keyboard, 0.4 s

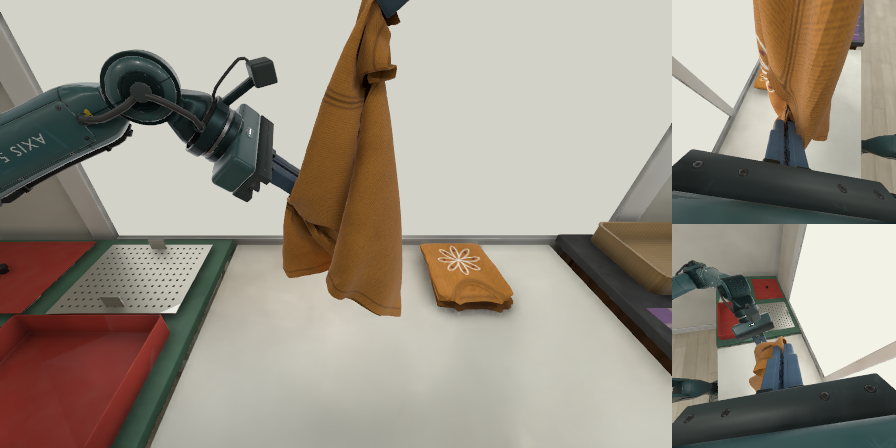R 55 -17 361, -75 58 32, 15 -33 93, 2. L -43 196 366, 68 68 27, 11 28 -95, 4. Base. Head 0 35. Camera 1357, 0 57 82, 100 0 0

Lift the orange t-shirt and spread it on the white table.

R> a2 r3 x2 L> d1 f3 l1 x4
